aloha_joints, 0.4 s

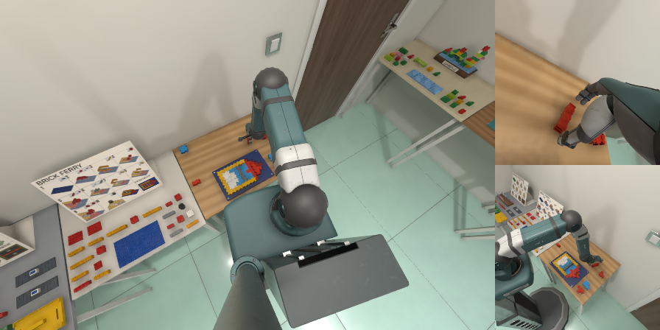R joints 4 73 99 -30 5, 597 -19 59, 2 5 -100, 99 -13 1, 76, tips 15 1 124, 21 93 125, 4 92 125. Torso joints 825. Base. Camera -1 157 994, 40 -11 -91, -27 -96 0
[0.068, 1.274, 1.733, -0.524, 0.081, 0.79, 0.015, 0.001, 0.124, 0.021, 0.093, 0.125, 0.004, 0.092, 0.125, 0.825, 0.000, 0.000, 0.000]

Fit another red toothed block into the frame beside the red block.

[0.070, 1.278, 1.720, -0.517, 0.087, 0.79, 0.015, 0.002, 0.124, 0.021, 0.093, 0.125, 0.004, 0.092, 0.125, 0.825, 0.000, 0.000, 0.000]
